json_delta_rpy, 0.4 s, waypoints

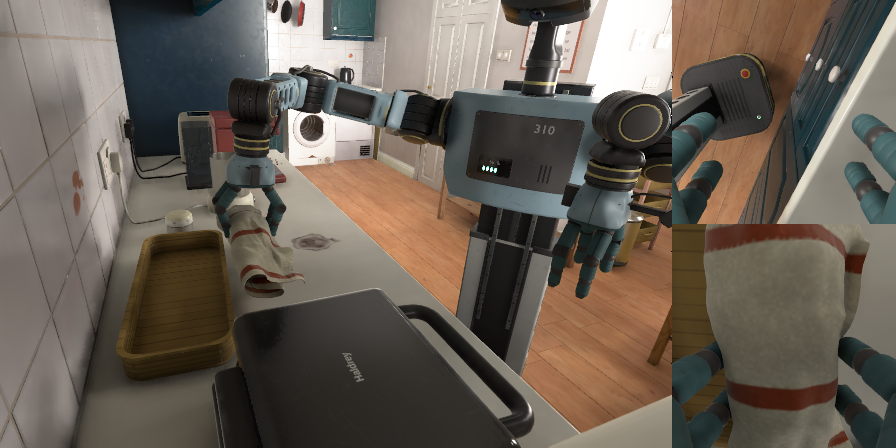R 507 -374 141, 8 -6 -100, -80 59 -10, 62, tips 19 -37 131, 19 41 131, -19 40 131, -19 -36 131. L 348 150 152, 0 0 -100, 97 -24 0, 88, tips 19 52 131, 19 -52 131, -19 -52 131, -19 52 131. Base. Camera 985 122 442, -77 -49 -40, -55 84 3

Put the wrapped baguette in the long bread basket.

{"right": {"position": {"x": 85.3, "y": -64.7, "z": -6.3}, "rotation": {"roll": -0.8, "pitch": -0.8, "yaw": -1.2}, "grip": 0.43, "thumb": {"thumb_x": -0.1, "thumb_y": 8.6, "thumb_z": -0.9}, "index": {"index_x": 0.0, "index_y": -15.6, "index_z": -1.7}, "middle": {"middle_x": 0.0, "middle_y": -15.5, "middle_z": -1.8}, "ring": {"ring_x": 0.0, "ring_y": 16.5, "ring_z": -2.2}}, "left": {"position": {"x": 0.1, "y": 0.1, "z": 0.0}, "grip": 0.79, "thumb": {"thumb_x": 0.0, "thumb_y": 0.2, "thumb_z": 0.0}, "index": {"index_x": 0.0, "index_y": -0.4, "index_z": -0.1}, "middle": {"middle_x": 0.0, "middle_y": -0.4, "middle_z": -0.1}, "ring": {"ring_x": 0.0, "ring_y": 0.2, "ring_z": -0.1}}}
